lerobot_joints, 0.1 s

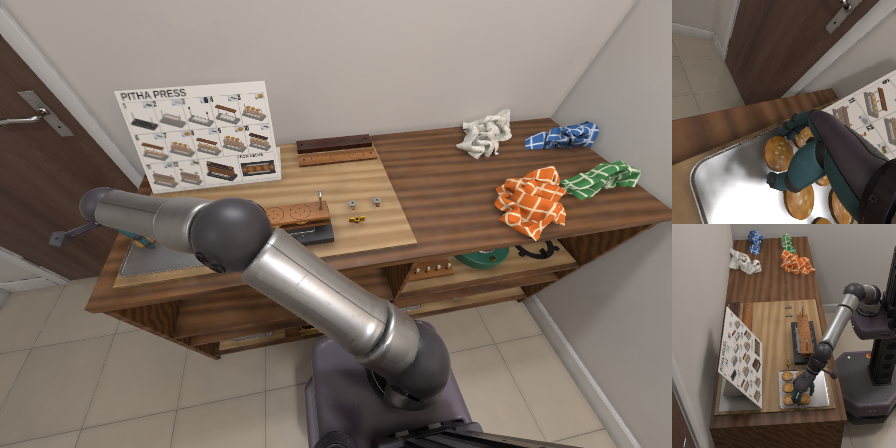R joints -57 56 1 49 -21 42 34, 488 605 32, 0 0 -100, 82 57 0, 62, tips 15 9 124, 24 85 125, 6 85 125, -10 40 66, -21 39 60. Torso joints 541. Base. Camera 15 144 599, 60 -11 -79, -17 -98 0
{"j1.pos": -56.6, "j2.pos": 55.8, "j3.pos": 1.0, "j4.pos": 49.4, "j5.pos": -21.2, "j6.pos": 41.8, "j7.pos": 33.8, "grip.pos": 64, "thumb_x.pos": 14.8, "thumb_y.pos": 8.5, "thumb_z.pos": 124.5, "index_x.pos": 23.9, "index_y.pos": 85.1, "index_z.pos": 125.5, "middle_x.pos": 6.3, "middle_y.pos": 85.0, "middle_z.pos": 125.1, "ring_x.pos": -9.6, "ring_y.pos": 40.2, "ring_z.pos": 66.3, "little_x.pos": -21.5, "little_y.pos": 39.3, "little_z.pos": 59.9, "t1.pos": 541.1, "forward.pos": 0.0, "left.pos": 0.0, "turn_left.pos": 0.0}

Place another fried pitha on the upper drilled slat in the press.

{"j1.pos": -56.6, "j2.pos": 55.8, "j3.pos": 1.0, "j4.pos": 49.4, "j5.pos": -21.2, "j6.pos": 41.7, "j7.pos": 33.8, "grip.pos": 58, "thumb_x.pos": 14.8, "thumb_y.pos": 10.5, "thumb_z.pos": 124.5, "index_x.pos": 23.9, "index_y.pos": 84.1, "index_z.pos": 125.5, "middle_x.pos": 6.3, "middle_y.pos": 84.0, "middle_z.pos": 125.1, "ring_x.pos": -9.7, "ring_y.pos": 40.4, "ring_z.pos": 65.6, "little_x.pos": -21.2, "little_y.pos": 39.4, "little_z.pos": 59.3, "t1.pos": 541.1, "forward.pos": -0.2, "left.pos": 0.2, "turn_left.pos": 0.0}
